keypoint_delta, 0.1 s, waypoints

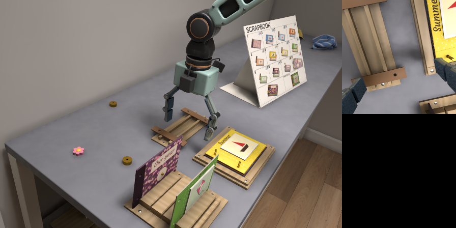R 97 453 670, 0 100 -1, 82 -1 -58, 119. Camera 519, 6 53 85, 99 -11 0

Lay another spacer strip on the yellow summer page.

R457508511493498505504502500
